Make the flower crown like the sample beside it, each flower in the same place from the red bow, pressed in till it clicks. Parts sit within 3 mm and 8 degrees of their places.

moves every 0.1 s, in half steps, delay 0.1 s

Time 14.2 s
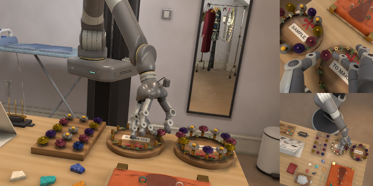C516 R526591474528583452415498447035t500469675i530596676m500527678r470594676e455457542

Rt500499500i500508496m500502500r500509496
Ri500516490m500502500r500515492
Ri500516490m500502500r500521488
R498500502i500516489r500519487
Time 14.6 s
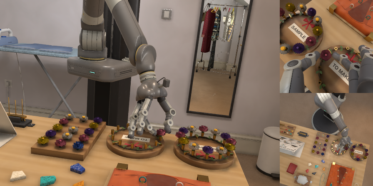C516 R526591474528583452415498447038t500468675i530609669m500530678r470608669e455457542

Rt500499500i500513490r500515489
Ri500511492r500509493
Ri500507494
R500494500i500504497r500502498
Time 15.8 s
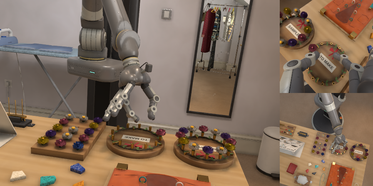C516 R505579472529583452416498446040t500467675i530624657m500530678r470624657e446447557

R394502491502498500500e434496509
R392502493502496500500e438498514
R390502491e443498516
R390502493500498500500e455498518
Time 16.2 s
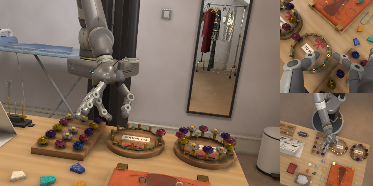C516 R481579470530583453417498444040t500467675i530624657m500530678r470625657e432446559

R394502493500498500500e466498515
R394500491500496500500e468500514
R392500491
R394508491500498500500
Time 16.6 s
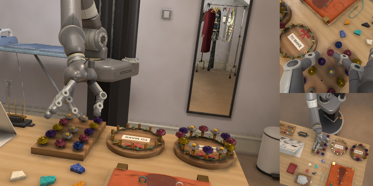C516 R455580469532583454419499442040t500467675i530624657m500530678r470625657e425446563

R396518492500498500500
R402530491
R420540493500498500500
R444538496
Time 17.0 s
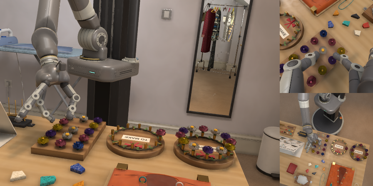C516 R437586467533583454420499440040t500467675i530624657m500530678r470625657e413451560

R468528498
R486514500
hold
R500500500
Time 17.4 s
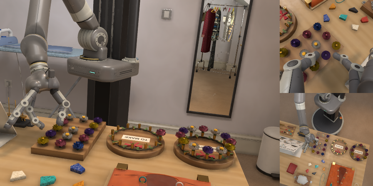C516 R432590467533583454420499440040t500467675i530624657m500530678r470625657e409454559

hold
hold
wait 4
R502512498
R502524498
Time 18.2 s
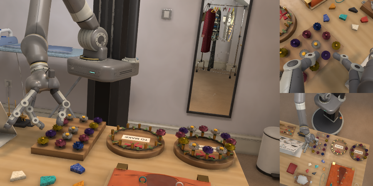C516 R433591467533583454420498440040t500467675i530624657m500530678r470625657e408454558

R500530498
R500528500t500503500m500496500
R500520500t500504500m500495500
R498512500
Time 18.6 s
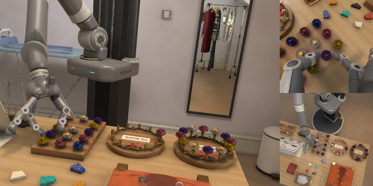C516 R433597467533583454420499440036t500469675i530624657m500528678r470625657e403459555

R500506500t500504500m500495500
Rt500499500m500499500
Rt500503499i500498502m500493498r500498502
Rt500508498i500493506m500486496r500494505
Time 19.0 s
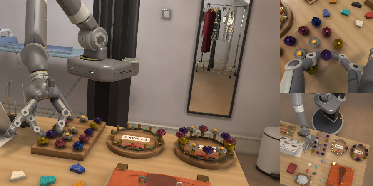C516 R433597467533583454420499440032t500470676i530624657m500526678r470624657e402460555

R500498502t500511497m500483494r500493506
R500490502t500511497i500492506r500492506
R500476500t500512496i500492506m500484494r500492506
R504456501i500492506r500492506
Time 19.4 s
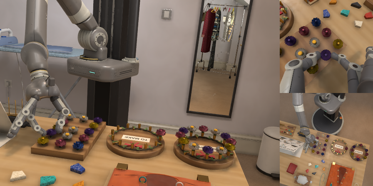C516 R433595467533583454420499441029t500471675i530615665m500524678r470616664e404458556

R510442501t500512497i500492505r500492505
R525442506i500492505r500492505
R545452510i500492505r500492505
R571470514i500492505r500492505
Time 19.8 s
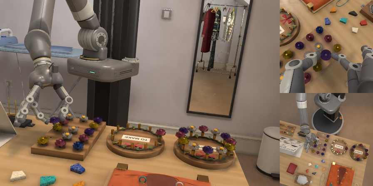C516 R440582468532583454420498441029t500472676i530605672m500524678r470605671e416449562

R589486516i500493504r500492505
R596496519r500492504
R600500520
R600500520i500498501r500496502
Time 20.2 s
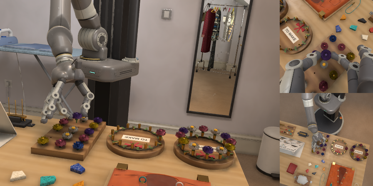C516 R459581472532583454420498441029t500472676i530599675m500524678r470597675e422446563

R602500520
R602500522
R600500522
R598498520
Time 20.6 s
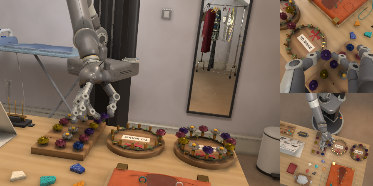C516 R481581477532583454420498441029t500472676i530598675m500524678r470596676e421448559

R600498520
R602498520500498500500
R602500520
R600502520e540516461
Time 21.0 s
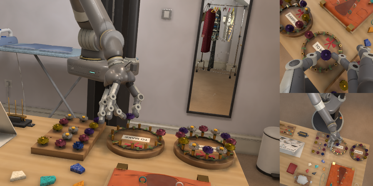C516 R503581481532583454420498440029t500472676i530598675m500524678r470595676e427451552

R596504519e538522459
R583512515e536526457
R567520513e532530456
R543520508e521524467
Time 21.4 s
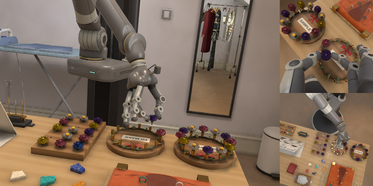C516 R522584484532583454420498440029t500472676i530598675m500524678r470595676e435457543

R522516505e509518479
Re501510490
hold
hold
